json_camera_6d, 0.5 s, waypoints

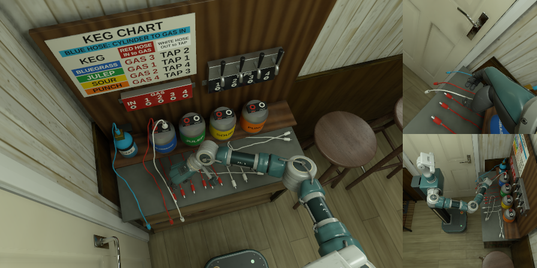R -88 204 1129, -11 45 88, -90 33 -29, 26, tips 15 26 124, 24 67 126, 6 67 126, -10 41 65, -21 39 60. Base. Camera 2057, 0 -42 -91
{"arm": {"position": [-0.088, 0.204, 1.129], "rotation": [0.426, 0.825, -0.371, -0.898, 0.335, -0.285], "gripper": 0.026, "thumb": [0.015, 0.026, 0.124], "index": [0.024, 0.067, 0.126], "middle": [0.006, 0.067, 0.126], "ring": [-0.010, 0.041, 0.065], "little": [-0.021, 0.039, 0.060]}, "base": [0.000, 0.000, 0.000]}

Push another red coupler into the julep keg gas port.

{"arm": {"position": [-0.090, 0.251, 1.242], "rotation": [0.367, 0.804, -0.468, -0.930, 0.331, -0.160], "gripper": 0.026, "thumb": [0.015, 0.026, 0.125], "index": [0.024, 0.067, 0.126], "middle": [0.006, 0.068, 0.126], "ring": [-0.010, 0.040, 0.066], "little": [-0.021, 0.039, 0.059]}, "base": [0.000, 0.000, 0.000]}
